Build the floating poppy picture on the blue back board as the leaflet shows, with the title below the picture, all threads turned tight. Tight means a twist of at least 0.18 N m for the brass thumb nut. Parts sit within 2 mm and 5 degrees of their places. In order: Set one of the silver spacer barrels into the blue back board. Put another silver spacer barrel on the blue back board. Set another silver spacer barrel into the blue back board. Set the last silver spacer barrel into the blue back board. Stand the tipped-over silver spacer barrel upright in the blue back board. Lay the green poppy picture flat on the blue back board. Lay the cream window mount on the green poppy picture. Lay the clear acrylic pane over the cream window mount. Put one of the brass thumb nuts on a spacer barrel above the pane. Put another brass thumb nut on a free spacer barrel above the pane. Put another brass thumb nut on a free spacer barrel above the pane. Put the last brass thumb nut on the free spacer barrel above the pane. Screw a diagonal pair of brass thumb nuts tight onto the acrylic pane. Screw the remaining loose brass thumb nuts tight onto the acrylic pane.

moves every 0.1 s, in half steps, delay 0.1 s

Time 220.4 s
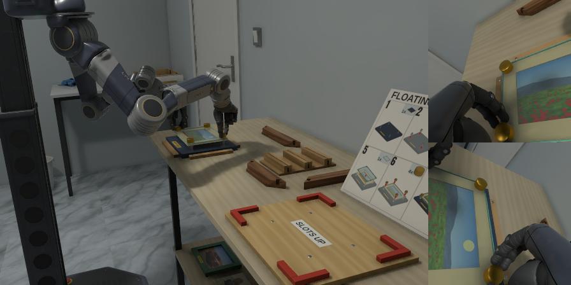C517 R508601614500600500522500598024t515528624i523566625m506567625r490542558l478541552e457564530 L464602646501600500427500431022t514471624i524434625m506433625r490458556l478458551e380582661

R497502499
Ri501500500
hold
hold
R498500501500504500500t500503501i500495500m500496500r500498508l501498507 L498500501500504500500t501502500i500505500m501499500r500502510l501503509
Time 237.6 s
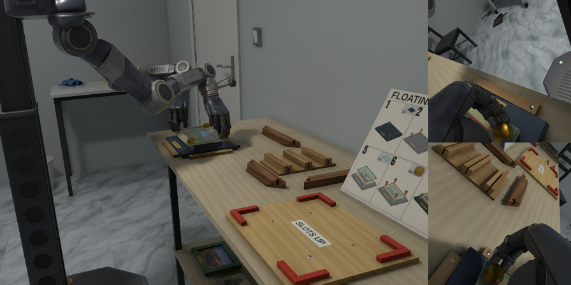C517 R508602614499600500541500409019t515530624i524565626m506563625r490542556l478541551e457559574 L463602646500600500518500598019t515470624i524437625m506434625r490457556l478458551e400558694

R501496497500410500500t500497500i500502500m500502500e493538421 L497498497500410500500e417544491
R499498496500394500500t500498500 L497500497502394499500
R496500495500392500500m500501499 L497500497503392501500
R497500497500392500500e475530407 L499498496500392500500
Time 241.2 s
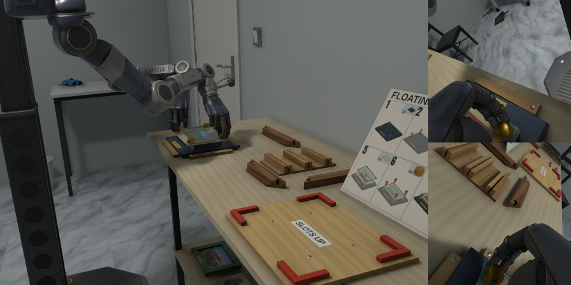C517 R508603614501600500538500408017t515531624i524563626m507563625r490541556l478541551e457560572 L464602646500600500521500598017t516468624i524437625m506435625r490458556l478459551e400558694

Rt504520494i498488496m499491496
R497498499500500500500
Rt503518494i498488496
Rt503517494i498489496m500492496
R499498498500498500500t502511497i498493498m500495498 L497498499498498501500t500486496i499507498m500507497
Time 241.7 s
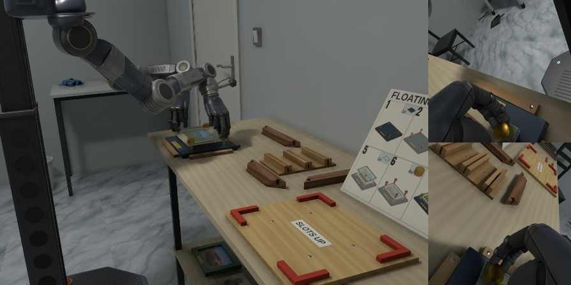C517 R508603614500600500537500407017t515531624i524564626m506562625r490543556l478542551e457559574 L464602646500600500522500598017t516468624i524437625m506436625r490458556l478459551e401557694

R499496498500492500500t500503500i500498500m500499500 L497496499498492501500t500497499i500502499m500502499
R499494498500476500500t500499500i500501500m500501500 L497496497500476500500t500501500i500499500m500499500
R499496498500438500500t500498500i500502500m500502500 L497498497502438499500t500502500i500497500m500498500e442528499
R499498498500404500500t500497499i500503499m500503499 L495498498502404499500
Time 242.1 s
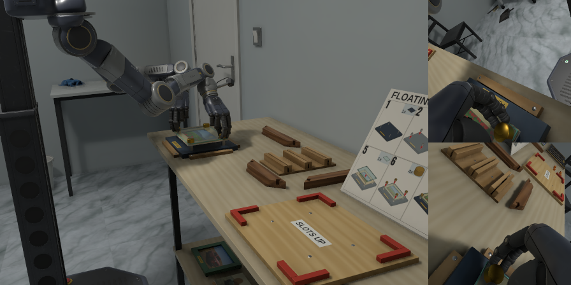C517 R508602615499600500550500414021t515529625i524565626m506564626r490543556l478542551e457560572 L463602646499600500507500600021t515471624i524436625m506434625r490458556l478459551e398559693

R497498497500392500500i500503500m500503500 L495500498500392500500
R497500497500392500500t500498500m500502500e480538403 L499500496500392500500i500501500
R499500496500392500500i500502500m500501500r500499501l500499501 L500500496500392500500i500501500
R501500497500392500500i499500500r500499502 L500498496502392499500
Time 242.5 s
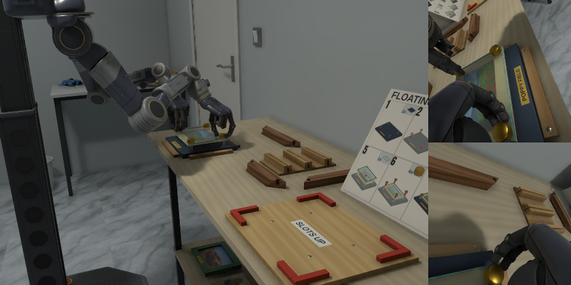C517 R508602614500600500597500477026t515526624i524568626m506567625r490543556l478542551e453569552 L463602646500600500433500574023t515471624i524434625m506432625r490458556l478459551e378571687

R499500498502394499500r500498506l500499504e477510423 L501498497502394499500
R499500498502398499500i500499500r500499504l501499503 L499498498500398500500
R501498497500406500500t500501500r500498504l501499506 L499498498500406500500
R501498497500414500500r500499505 L499500498503414501500
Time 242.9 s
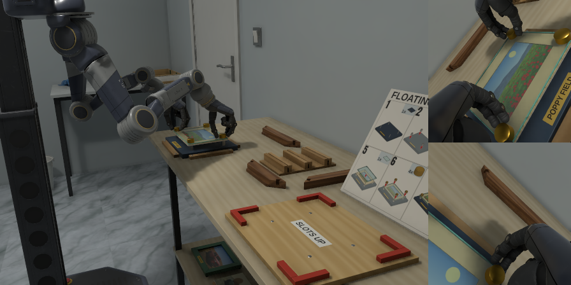C517 R508602614500600500585500553027t515526624i524568626m506567625r490541561l478540554e448572536 L463602646501600499400501504023t515472624i524435625m506433625r490458556l478459551e367582662

R501500497501418502500l500499504 L497504499503420503500
R502500499501418502500l500500502 L496506501501420504500
R500500500501420502500r500500502 L498502501501418502500
R500498500501446502500e535468497 L500498500502444499500m500501500
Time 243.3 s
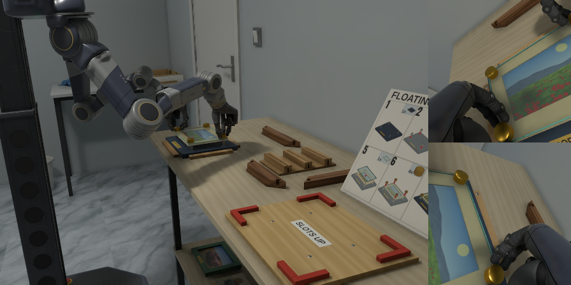C517 R508602614500600499538500593026t515527624i524568626m506567625r490540565l478539559e454566529 L463602645499600499416499445023t515471624i524435625m506433625r490458556l478459551e372583658

R500496500500478500500 L500498500501478497500
Rl500500501
L496498500500500500500
hold
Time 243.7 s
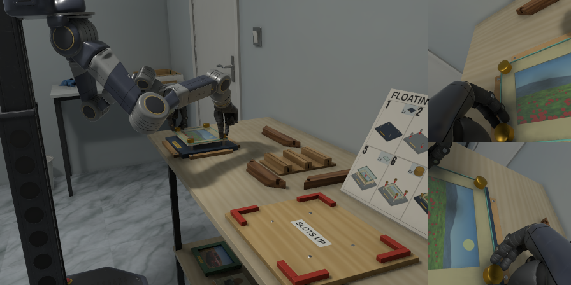C517 R509602614500600500521500598026t515527624i524568626m506567625r490540566l478539559e458562528 L464602645501600500427501431023t515472624i524435625m506433625r490458556l478459551e380582661

Rt500503500i500496500m500498500 Lt500499500i499501500m500503500r500502507l501502506
R497502499500504500500t500505500i500494500m500495500 L498502501500504500500t500496500i499504500m500505500r501502510l501502508
R497502499500510500500t500505500i500494500 L497502499500510500500t500501500m500505500
R497500499500524500500t500499500i500498499m501495500 L496502500500524500500i500504500m500499499e477504496
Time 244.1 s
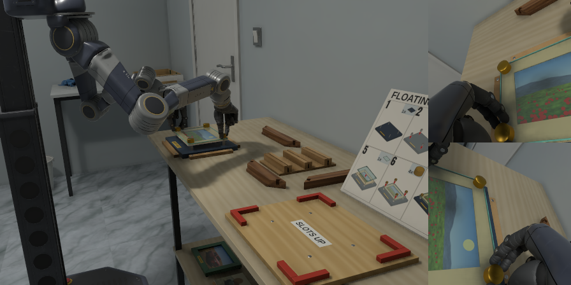C517 R509602614500600500524500597021t515529625i524565626m506565625r490540566l478539560e458562528 L464602646501600500426500433021t515471624i524436625m506435626r490460564l479461557e379582661

R497500499500542500500t501507498i499495498m500498499r500500499l501500499 L496502500498542501500t500493498i500502499m500504498r499500500
R497500499500562500500t502517495i498491497m500494497r500500497l501500497 L495502498499562503500t501483495i499506498m500507497r500500497l500500498
R497500499500576500500t503525491i498488496m499491495 L495500498500576500500t502476492i498510496m499512496
R496498500500584500500r500500497 L497498497499586498500r500500497l501500497e467502476
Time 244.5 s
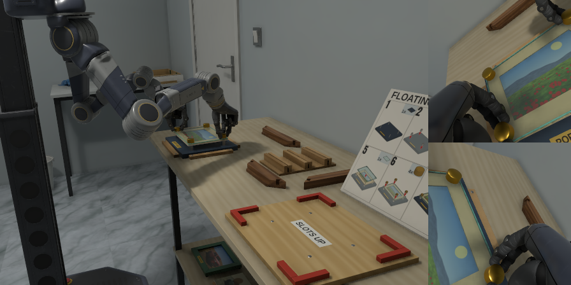C517 R508603614499600500557501582018t514530624i524563625m506563625r490540564l479539558e453567529 L463603646499600500407499464018t516469623i524436625m506436625r490460564l479461558e371583657

R497498499499594498500t505524491i498487496m500490495r500500497l501500498 L499498498499594498500t501480493i498512496m499513495r500500497l501499498
R499498503499602498500t505523492i497487496r500500497l501500498 L498500501499602498500m500512495r500500497l501499498
R499498503500606500500r500500497l500500498e513498568 L496500501500606500500t501479493r500500497l500500498
R499498503500608500500t506523492r500500497l500500498 L496500501500608500500r500500497l500500498
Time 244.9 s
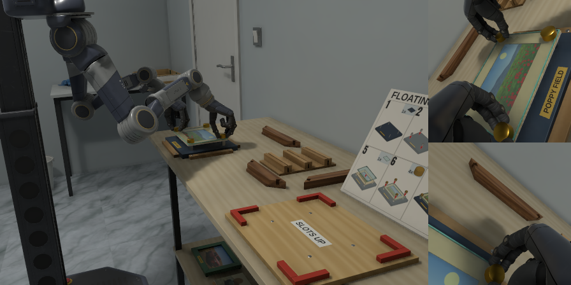C517 R508603614499600500597501524017t513531624i525563625m506563625r490540561l479539555e448572537 L463603646500600500406500535017t516469624i524437625m505437625r490460561l479460555e368581665

R499498503497610499500 L496500501498610501500
R498498501497610499500t507523492m499490496r500501497l500501498e534466599 L497500503498610501500t500479493r500499497l500500498
R498498501497610499500 L499498503498608501500
R498498501498606501500 L498498501498604501500
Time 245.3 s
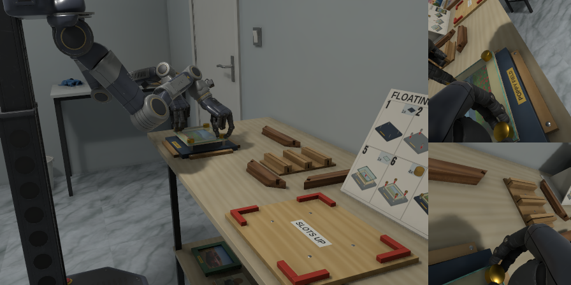C517 R508603614500600501583500445017t512531624i525563626m506563625r491540558l479540553e454568555 L463603646500600500463500593017t516468624i524436625m505436625r491459558l479460553e382568689

R497498499498590501500t509522493r499501499l500501498 L498498501500588500500t500480493r499499499l500499499
R497498497500566500500t512521493i496489496m500489496 L497498499500566500500
R494498496500536500500t510520494i497491497r500501499 L497496497500536500500t499487496i499507498m500508497r499499499l500499499
Rt507516495i498492498r500502499l500501499 Lr500499499l500499499
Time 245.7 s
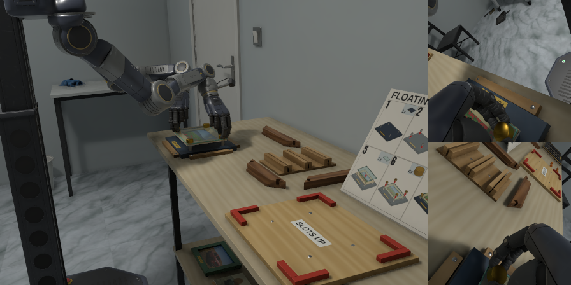C517 R508603614500600500539500408016t515532624i524561625m505565625r490541557l478541551e457560573 L464603646500600500520500598017t516469624i524437625m505436625r490458557l478459552e399558694

Rt504516495m501490496 Lr500498499
R498498501i497490497 Lt500483495i499508498m500510496
R498498501500498500500t501512496i498493498m501492497 Lt500487496i499506498m500507497r500499500
R499498498500492500500t500504499i499498499m500498499 L497496499500494500500t500496499i500502499m500502499r500501500
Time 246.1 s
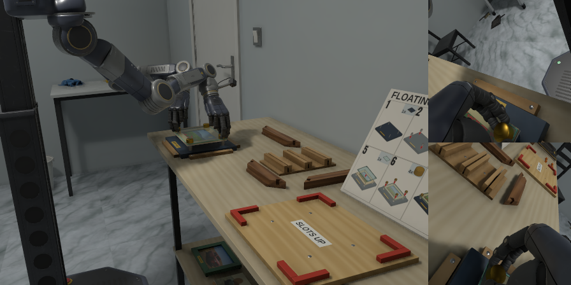C517 R508603614500600500537500407017t518532624i524562626m506565626r490543556l478542551e457559574 L463603646500600500522500598018t515469624i524437625m505436625r490457556l478458551e400557693

R499498496500478500500t500499500i500501500m499501500r500499500 L497496499500478500500t500501500i500499500m500499500e482506505
R499496496500442500500t500498500i500502500m499502500e499526447 L497498499500440500500t500502500i500497500m500498500r500501500
R498498494500408500500t500497500i500503500m499503500 L495498498500406500500t501502500m500498500
R496500495501392502500i500503500m500503500 L495498498502394499500
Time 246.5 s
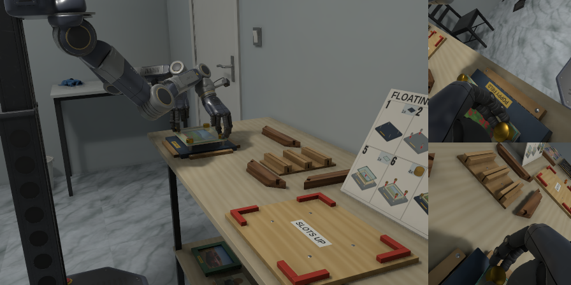C517 R508602614500600500564500423021t518529624i524564626m505566626r490542556l478542551e456562568 L463602646500600500490500599022t515471624i524435625m505433626r490458556l478458551e394560694

R496500495501390502500m500501500e477536402 L499500496502392499500
R500498496502392499500 L500500496500392500500
R501500497502392499500t499499500i500502500r500500502l500499501 L500500496500392500500i500501500
R499500498500392500500e479512422 L501498497500394500500
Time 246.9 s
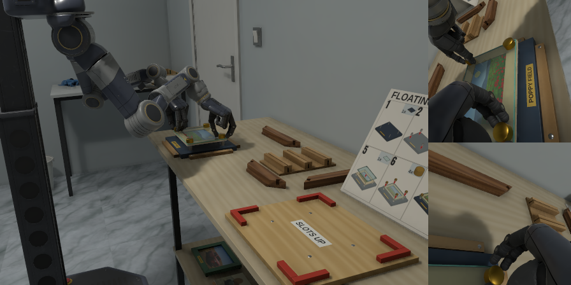C517 R508602614499600500600501495025t518527624i524567626m505568626r490542556l478542551e451570547 L463602646500600500420500560024t515472624i524434625m505432626r490458556l478458551e374573682

R499498498500396500500 L499498498500396500500
R501498497502406499500m501500500r500500502l500500501 L499498498501406502500t500501500i500499500r500500503l500500502
R503500497502416499500t499500500i500499500l500500503 L499500498503414501500l500500503
R504500499500420500500r500500502l501499503e534468466 L496504500503418503500m501500500r500501503l500501503
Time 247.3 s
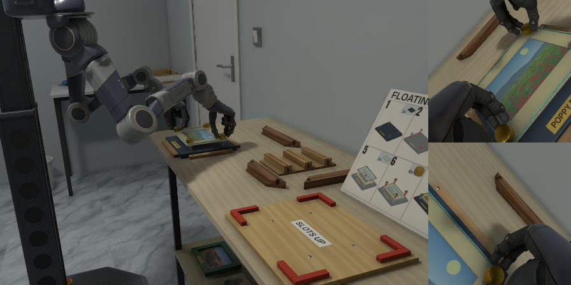C517 R508602614500600500576500565026t517527624i524568626m505568626r490542558l478541552e448571533 L463602646500600499401500490024t515473624i524434625m505433625r490458557l478458552e367583657

R502500499501418502500t499500500i499499500r500500502 L494506502501418504500l501502504
R500500500501418502500l501498503 L499502503503418501500r500500502l501502503
R500498500501442502500t499500500r500500502l501498503 L500498500502442499500r500500502
R500498500500474500500r500500502 L499496498499476498500l500500502
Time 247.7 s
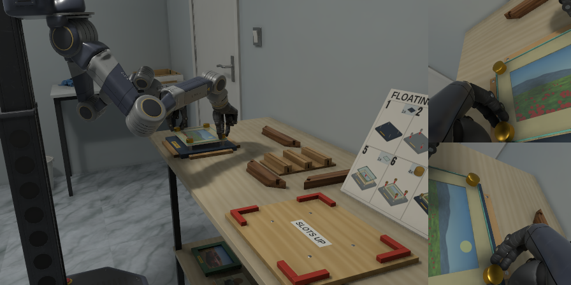C517 R508602614500600500527500596026t516527624i524567626m506568626r490542561l479539556e456564528 L463602646500600500424500436025t515473624i524433625m506433626r490459560l478460556e376582660

Rl500500502 L497500499500494500500r500500502
Rr500500502 Lr500500502l500500502
R497498499 Lr500500502
Rt500502500i500497500m501498500r500499503l500500502 L498500501t500499500m500502499r500501504l501501502
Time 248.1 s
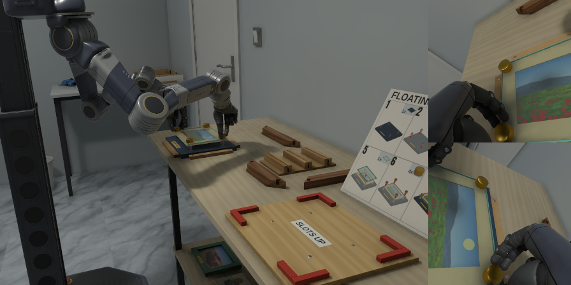C517 R508602614500600500521500598026t515527624i524567626m506568626r490541563l479539558e458562528 L463602645500600500428500431025t515473624i524433625m506433626r490459563l478460558e380582662

R498500501500504500500t500505500i500494500m501494500 L498500501500504500500t500496500i500504500m500506499
R498502501500508500500 L498500501500508500500m500505500
R497500499500524500500t500502499i500498499m500499499 L496502500500524500500t500496500m500499500e476504492
R497500499500542500500t501514495i499493497m499496497r500500499l501501498 L496502500500542500500t500499500i499500500m500501500
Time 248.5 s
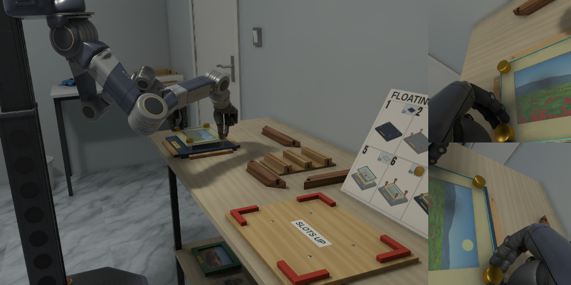C517 R508602614500600500526500597021t515528625i524564626m507563626r490541566l478539560e458563528 L464602646500600500424500435021t515471624i524436625m506435626r490460566l479461560e379582661

R497502499500560500500t503524491i498488495m499491495r500500497 L496502500498560501500t500487496i499505498m500507497r500500498l500499499
R497500499500574500500t505530489i498485495m499488495l501500497 L496500500498574501500t501477491i498511496m499514494r500500497l500500497e448508449
R498500501499584498500t506529489i497485495r500500497l501500497 L497500499499582498500t502471488i498515495m499516493l501500497
R497500503499592498500i497484495r500500497 L499498498499592498500t502473489r500500497l501500497e491492544
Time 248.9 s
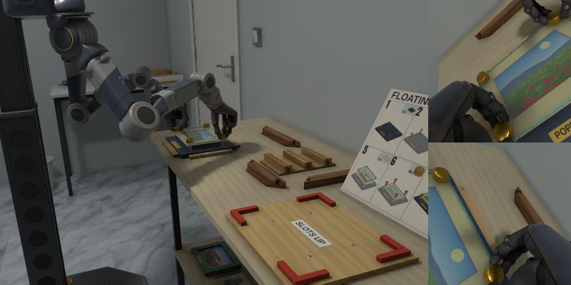C517 R508603613499600500568500573016t513531624i525563625m505561624r490541563l479539557e451568529 L463603646499600500403499478017t516468624i524436625m506436625r490460564l479461558e368584654

R497500503500600500500l500500498 L497500499499602498500t501477491i498513496m500513494r500500497l501499497
R497500503498606501500t508528489r500500497l500500498e512500566 L496500501500608500500t500482494i499509498m501511496
R499500503498608501500 L496500501498608501500t500480493i498510497r500500497l500500498
R500498504499610498500t509525490i497486495m500491496r499500497l500501498 L498500501498608501500t501477491i498512496m500513494r500500497l500500498
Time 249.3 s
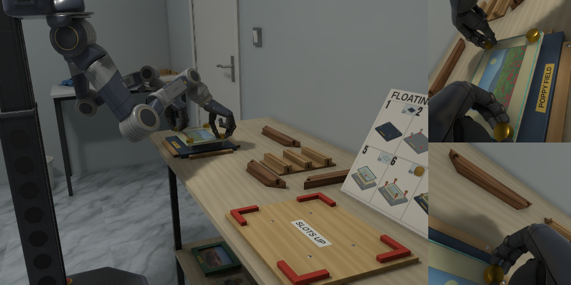C517 R508603613499600500600501506016t512531624i524563625m505561624r491540560l479539554e449572540 L463603646500600501415500552017t516469624i524437625m506436625r490460561l479460555e370579672

R499498503499610498500t510524491i498488496m501492497l500501498e533468597 L498500501498610501500t501475490i498513496m499514494l500500498
R501498504499610498500t510522492m501493497r500501498 L498500501498610501500t501474489i498514495m499515493r500499498l500499498
R501498502500608500500m501494497l500501498 L497500499500606500500
R498498501498592501500t511521493i496488496m500493497r500501499 L497498499500590500500r499499499l500499499
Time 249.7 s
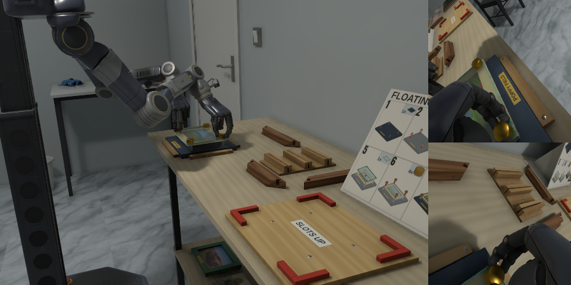C517 R508603614500600501572500431017t511530623i526563625m506562625r490541557l479540552e455566560 L463603646500600500480500598017t516468624i524437625m505436625r491460558l479460552e386565692

R497498497499570503500t513520494i495489496m500491496r499501499 L497498499501570502500
R494498496499540503500r499501499l500501499 L497498497501538502500t501474489r499499499l500499499
Rt504519493i496490496m500488495r500501499 L497498497500512500500t500477491i498513496m500514494
Rt498515494i498494497m499486494r500502499 Lt500476490r500499499
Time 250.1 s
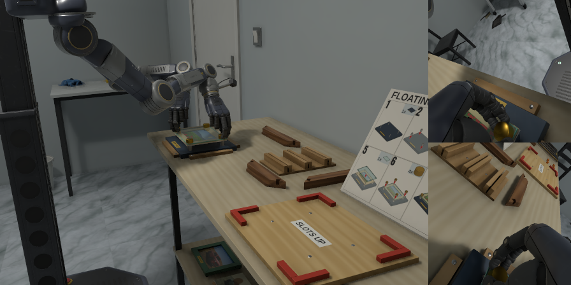C517 R509603614500600500537500407012t523535623i524559624m506565625r490542556l478542551e457559573 L464603646499600500521501598017t516468624i524437625m505436625r490459557l478459551e400557694

Rt496518493i498491497m499485494 Lt500474490r500499499
Rt495519492m500484493 Lt500475490r500498499
Rt495521491i498489496
Ri498490496 L496498495
Rt494520492i498491496
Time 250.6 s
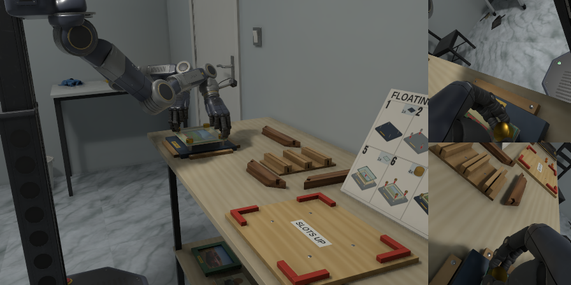C517 R509603614500600500537500407011t523535623i524559624m506564625r490543556l478542550e457559574 L463603646500600499522501598017t516468624i524437625m505436625r490457556l478458551e400557694

Rt493519493i498492497m499487494 L494498496
Rt492517493m500488495 Lt500476491i498512496
Rt491517493i498493497m500487494
Rt491516494i498493498m500486494
R493498498501496502500t495508497i499497499m500493497 L496496495500498500500t500487496i499506498m501507497
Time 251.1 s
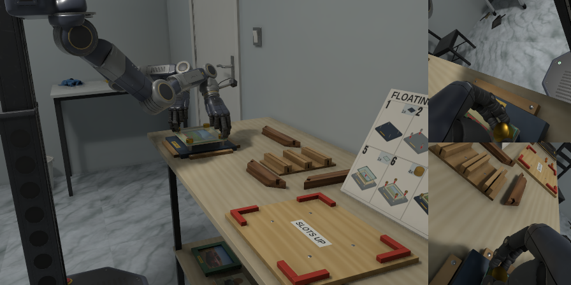C517 R509603614500600500536500407012t522535623i524559624m506564625r490543556l478542550e457559574 L463603646500600499521501598017t515469624i524438625m505437625r490457556l478458551e400558694

R491496499501488502500t500501500i501500500m499500500 L497496497500492500500t500499500i500499500m500500501
R492496497500468500500t501499500i500501500m500501500 L497496497500466500500t500501500i500498500m500498500
R494496496500442500500t500498500i500502500m500502500e500526449 L494496496502426499500t500502500i500497500m499497500e432534496
R495498498501422502500t499497500i499503500m500503500 L495498498502400499500i500497500
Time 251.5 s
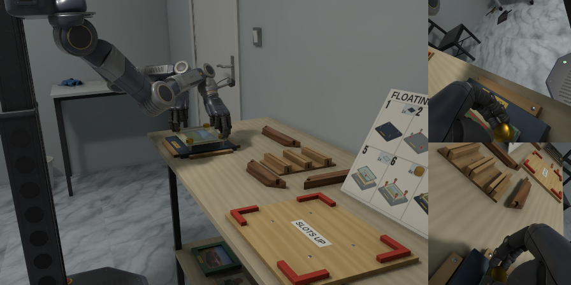C517 R508603614500600500546500411015t524533623i524561625m506566625r490543556l478542550e456561571 L463602646500600499510501600020t514471624i524436625m505435626r490457556l478458551e397560693

R495498498499416503500 L497500497500392500500i500498500
R497500497498416501500t498499500m499500500 L499500496500390500500
R499500496500416500500t498500500m500498500e484526425 L500498496500392500500
R497500497500434500500t498500500 L501496497500416500500i500501500
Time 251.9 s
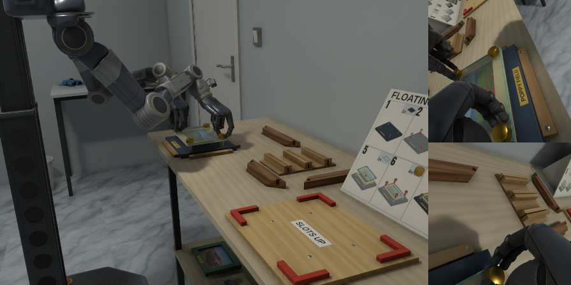C517 R508602614500600500588500453021t523530623i523564625m505568625r490543556l478542550e454568556 L462602646500600500436500577024t515472624i524434625m505432625r490457556l478458551e376572685

R497498499500468500500 L502498499502460499500
Rt497502499
R500500500i500498499 L498500501
L496500501500500500500
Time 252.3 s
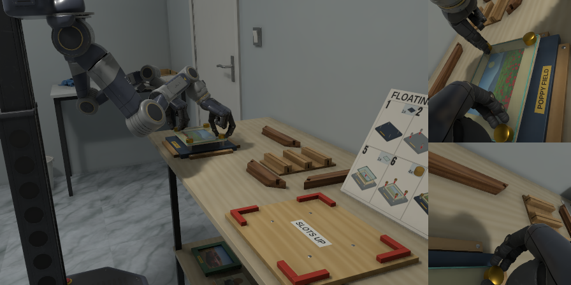C517 R508602614500600499598500481021t522529624i523564625m506566625r490543556l478542550e452570548 L463602645500600500412500547023t515472624i524435625m505433625r490457556l478458551e370578675

Lt500501500
Rt499503499 Li500499500m501500500r500501502l500501501
hold
hold
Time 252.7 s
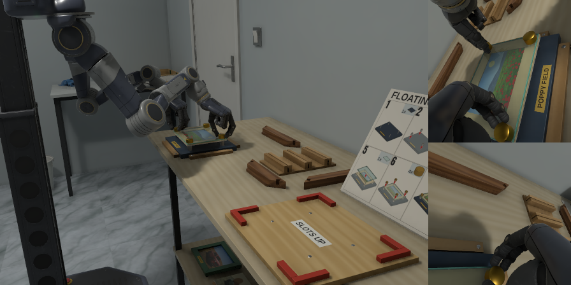C517 R508602614500600500598500480020t521529623i524563624m506566625r490543556l478542550e452570548 L463602646500600500412500547024t515473624i524434625m505433625r490457556l478458551e370578675

L499500498l500500501
hold
Rt500504500
hold
Ri501500501
Rt493498501i500504501m501496500r500497511l501497509 Lt500497500i500503500m501504500r500502508l501502507
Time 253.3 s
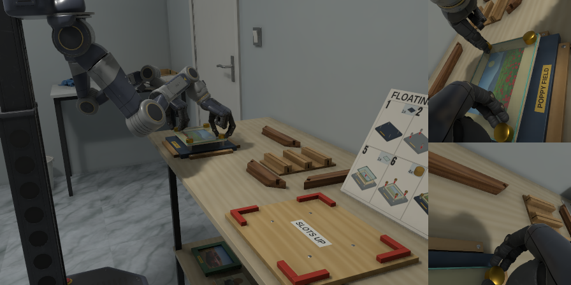C517 R508602614500600500598500480020t522530624i524563624m506566625r490543556l478542550e452570548 L463602646500600500412500547025t515473624i524434625m506433625r490458558l478459552e370578675

R499500498t493496501 L499500498t500492500i500507500m501508500
R499502498m500496500 L499502498500502500500t501493499i499502500m500503499l501501505
R499502498500504500500t499507498i500497499m500499499r500500502 L497502499500506500500t502485495i499505498m500507496r500500499l501499499
R497500499500510500500t503521494i499490498m499495497r500500498l500500499 L497502499500512500500t503475490i498509496m499510494
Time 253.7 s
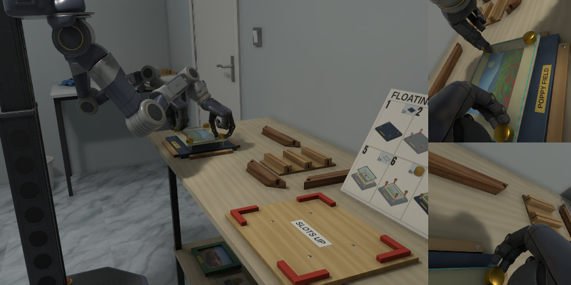C517 R508603614500600500598500480024t516526625i524567625m506563625r490540566l479539559e452570548 L463602646500600500412500548020t515471625i524437625m506435626r490460565l479461559e370578675

R497500499500528500500t504531489i498485496m499490495r500500497l501500497 L497502499500528500500t502477491r500500497
R500500500500546500500t504531488i498487496m499487494r500500497 L499500498501548502500t501481494i499509498m500510497r500500497l500500498
R500500500500558500500r500500497l501501497 L499500498501574502500l500500498
R499500498500566500500t506529488i498487495r500500497 L497500499500596500500t500482494r500500497l500500498
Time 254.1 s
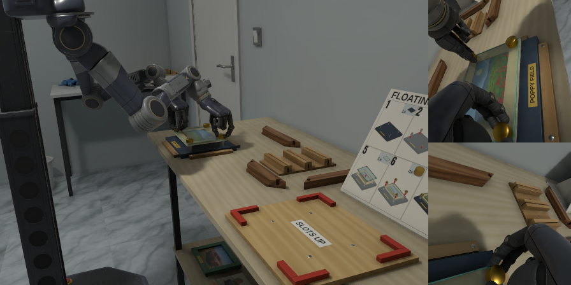C517 R508603614499600500590500456017t515531624i523563625m505563625r490540563l479539557e453569553 L463603646500600500429499571017t516468624i524437625m506435625r490460562l479460556e374574682

R499500498500568500500m500486494r500500497l500500498 L497500499498606501500t500478492i498510496m500512495r500500497l500499498
R499500498499568498500t509529488i498487496r500500497l500500498e517466560 L497500499498604501500t498476491i498512496m500513495l500499498e597436540
R499500498499566498500 L500500500500590500500t497474489i498512496m500514494r500499497l500499498
R499500498500560500500t512529488r500501497l500501498 L499498498500568500500t495474489l500499498
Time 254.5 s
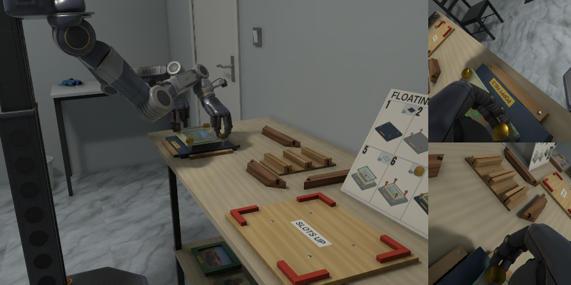C517 R508603614500600500557500418017t514531624i524561624m506564625r490540560l479540554e456563566 L463603646500600500498500600015t521467624i524437625m506436625r490460559l478459553e392561694

R497500497500538500500 L497498499500538500500t493475489i498513495l500499498
R494500496500514500500 Lt490475489r500499499
Rt513529488m499483493r500501498l500501499 L497498499499502498500
Lt489475489i498512496r500499499
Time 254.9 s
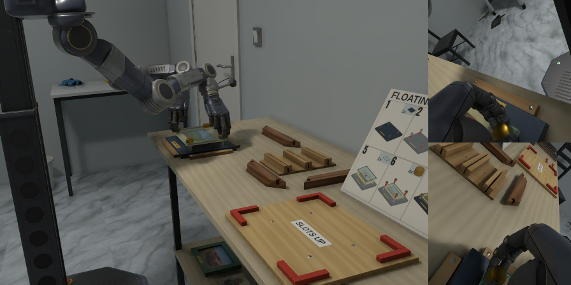C517 R508603614500600500537500407016t515531624i524561625m506565625r490541557l479541552e457559573 L463603646499600500522500598014t523466623i523438624m506437625r490458557l478458551e401557694

hold
R493498498t498520491i497489495m500483492r499501499l500501499 Lt496482493i499508497m500510496
R490498502t490511495i498490496m500485494 L499496498500494500500t497494498i500503499m500504499
Rt490508497i499489496 L499496498500482500500t500501500i500499500m500499500
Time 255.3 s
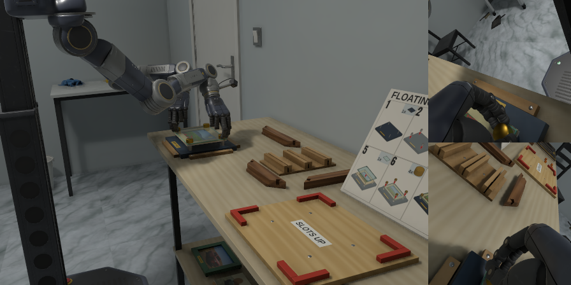C517 R509603613500600500536499407000t529552616i522558623m506561624r490542556l478542551e457559573 L463603646500600500521500598014t523467623i524438624m506436625r490458556l478458551e400557694

Rr500501500 L499496498502448499500t499502500i500498500m500498500
Rm500486494 L497498499502412499500t499502500i500497500m500497500e420542492
Rt490510496i498488496m500485494 L495498498499398498500
L495498498499396498500
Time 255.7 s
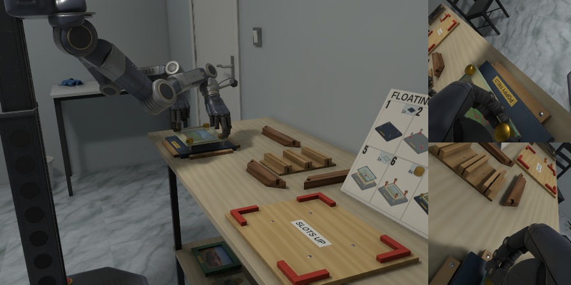C517 R509603613500600500536499407000t529552617i524557624m507560625r490543556l478542551e457559573 L463603646499600500474499596021t522470624i524435625m506434625r490458556l478458551e390562694

L497498497500396500500i500501500
Rt490509496 L499498496500404500500m500501500
Rt489507497i498489496m498486494 L499498498500440500500
Rt489505499i498490497m498487495
